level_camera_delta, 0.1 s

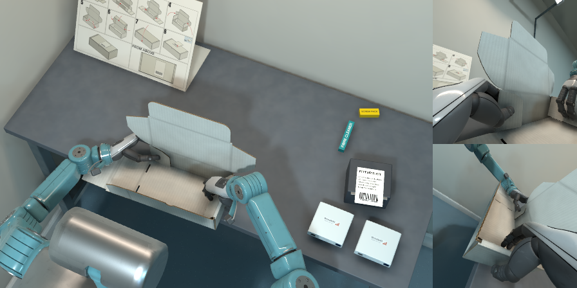R -13 1612 799, 5 100 0, -74 4 67, 45, tips 15 20 124, 21 76 125, 4 83 125. L -197 1613 952, 89 37 -27, -44 53 -73, 0, tips 23 -46 120, 20 -62 126, 5 -54 123. Base. Camera 2454, -1 85 52, 100 1 0

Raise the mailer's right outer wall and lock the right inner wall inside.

R502500504500484499494t500503500i500497500m500497500 L500500500500500500500t492480489i500521492m500502499 B500500500
